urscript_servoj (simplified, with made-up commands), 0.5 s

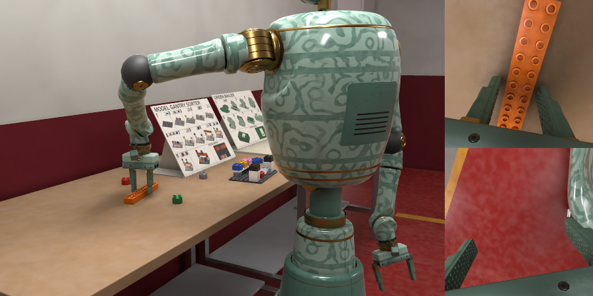R joints 7 21 -107 38 -151 28 -96, -33 -310 538, -26 -14 -96, 30 93 -21, 110. L joints 72 71 -108 91 97 -62 -3, 373 458 882, -1 0 -100, 71 71 0, 45. Torso joints 442. Base. Camera -1037 937 1301, 86 -48 -19, -49 -87 -1
right: servoj([0.1155, 0.3708, -1.8760, 0.6586, -2.6373, 0.4856, -1.6685])
right: rq_move(0)
left: servoj([1.2643, 1.2339, -1.8887, 1.5940, 1.7015, -1.0885, -0.0547])
left: rq_move(150)
set_torso([0.442])
set_base([0.000, 0.000, 0.0000])

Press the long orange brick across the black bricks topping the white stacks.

left: servoj([1.2578, 1.2280, -1.8891, 1.5878, 1.6973, -1.0807, -0.0554])
left: rq_move(212)
set_base([0.000, 0.000, -0.0001])
